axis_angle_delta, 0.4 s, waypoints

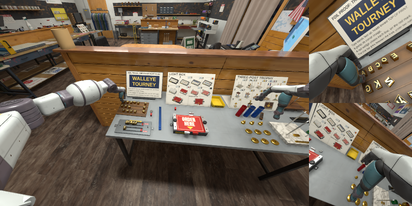R 620 -559 292, 0 0 -100, 100 0 0, 119, tips 21 -14 152, 30 130 154, 6 130 155. L 849 397 57, 0 0 -100, -100 -1 0, 15, tips 21 -33 153, 23 -83 155, 9 -54 93. Base. Head 7 42. Camera 135 10 687, 74 9 -67, 12 -99 0

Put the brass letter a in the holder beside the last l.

right position: 0.0 0.0 0.0; thumb: 0.0 0.0 0.0; index: 0.0 0.0 0.0; middle: 0.0 0.0 0.0
left position: 0.0 -0.1 -2.2; gripper: 1.5; thumb: 0.0 0.0 0.0; index: 0.0 0.1 0.0; middle: 0.0 0.0 0.0
base: 0.0 0.0 0.0
